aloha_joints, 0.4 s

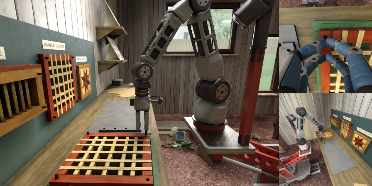R joints -21 15 131 1 34 -70, 650 143 932, -1 1 -100, 0 100 1, 0, tips 19 -4 145, 18 7 146, -18 6 146, -18 -6 146. Torso joints 395. Camera 657 808 1245, 1 -97 -23, -100 -1 0
[-0.369, 0.266, 2.287, 0.018, 0.597, -1.218, 0.00, 0.019, -0.004, 0.145, 0.018, 0.007, 0.146, -0.018, 0.006, 0.146, -0.018, -0.006, 0.146, 0.395]

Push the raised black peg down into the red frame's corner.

[-0.368, 0.296, 2.308, 0.012, 0.539, -1.215, 0.00, 0.019, 0.000, 0.144, 0.018, -0.003, 0.142, -0.018, -0.001, 0.143, -0.018, 0.001, 0.143, 0.395]
